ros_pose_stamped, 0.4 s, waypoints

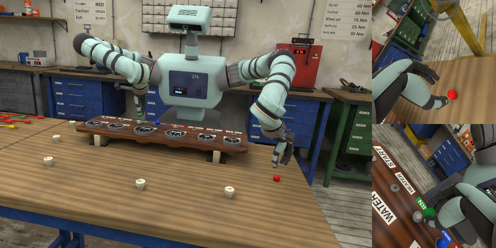R 335 -161 103, 1 0 -100, -99 -16 -1, 14, tips 11 26 104, 20 52 105, 5 52 105. L 558 381 62, 0 -1 -100, 77 -64 0, 35, tips 12 -16 104, 20 -63 106, 5 -63 105. Base. Camera 1295 215 390, -94 -17 -30, -20 98 6
right_pose: {position: {x: 0.3345, y: -0.1614, z: 0.1033}, orientation: {x: -0.762, y: 0.648, z: -0.003, w: 0.003}}
right_gripper: {position: 0.0136}
right_thumb: {thumb_x: 0.0110, thumb_y: 0.0258, thumb_z: 0.1039}
right_index: {index_x: 0.0201, index_y: 0.0517, index_z: 0.1047}
right_middle: {middle_x: 0.0046, middle_y: 0.0522, middle_z: 0.1048}
left_pose: {position: {x: 0.5576, y: 0.3812, z: 0.0618}, orientation: {x: 0.907, y: 0.422, z: -0.001, w: 0.003}}
left_gripper: {position: 0.0352}
left_thumb: {thumb_x: 0.0124, thumb_y: -0.0156, thumb_z: 0.1044}
left_index: {index_x: 0.0195, index_y: -0.0634, index_z: 0.1057}
left_middle: {middle_x: 0.0054, middle_y: -0.0635, middle_z: 0.1055}
base: {forward: 0.0000, left: 0.0000, turn_left: 0.000}

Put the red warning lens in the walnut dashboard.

right_pose: {position: {x: 0.3346, y: -0.1616, z: 0.1031}, orientation: {x: -0.762, y: 0.648, z: -0.003, w: 0.003}}
right_gripper: {position: 0.0002}
right_thumb: {thumb_x: 0.0129, thumb_y: 0.0399, thumb_z: 0.0998}
right_index: {index_x: 0.0189, index_y: 0.0453, index_z: 0.1027}
right_middle: {middle_x: 0.0046, middle_y: 0.0455, middle_z: 0.1021}
left_pose: {position: {x: 0.5599, y: 0.3838, z: 0.0556}, orientation: {x: 0.908, y: 0.418, z: 0.003, w: 0.002}}
left_thumb: {thumb_x: 0.0126, thumb_y: -0.0154, thumb_z: 0.1044}
left_middle: {middle_x: 0.0058, middle_y: -0.0638, middle_z: 0.1057}
base: {forward: 0.0001, left: 0.0000, turn_left: 0.000}
